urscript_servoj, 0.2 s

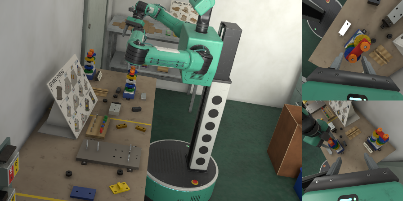R joints 100 59 -77 130 -80 69 15, 473 -141 1102, 29 50 -82, 86 -51 0, 73. L joints 100 28 -92 123 -82 87 -149, 424 49 974, 0 0 -100, 90 44 1, 60. Torso joints 578. Base. Camera 488 2007 1771, -9 -89 -46, -99 3 15
servoj([1.7509, 1.0272, -1.3375, 2.2643, -1.3977, 1.2050, 0.2568]) # right
rq_move(87) # right
servoj([1.7423, 0.4860, -1.6143, 2.1404, -1.4308, 1.5242, -2.6053]) # left
rq_move(117) # left
set_torso([0.578])
set_base([0.000, 0.000, 0.0000])

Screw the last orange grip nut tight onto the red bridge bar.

servoj([1.7455, 0.4890, -1.6112, 2.1411, -1.4267, 1.5271, -2.6084]) # left
set_base([0.000, 0.000, 0.0003])
